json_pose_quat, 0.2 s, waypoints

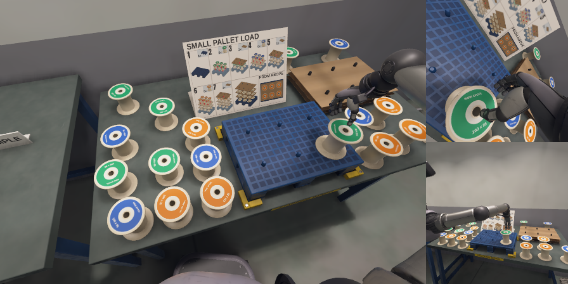R 550 -361 189, -27 -17 -95, 90 31 -31, 51, tips 12 7 104, 17 71 105, 4 71 105, -10 72 103. Base. Camera 123 2 635, 57 4 -82, 7 -100 0
{"arm": {"position": [0.550, -0.361, 0.189], "rotation": [0.063, -0.567, -0.807, 0.150], "gripper": 0.051, "thumb": [0.012, 0.007, 0.104], "index": [0.017, 0.071, 0.105], "middle": [0.004, 0.071, 0.105], "ring": [-0.010, 0.072, 0.103]}, "base": [0.000, 0.000, 0.000]}

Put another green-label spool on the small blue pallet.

{"arm": {"position": [0.546, -0.343, 0.225], "thumb": [0.012, 0.008, 0.104]}, "base": [-0.001, 0.000, -0.001]}
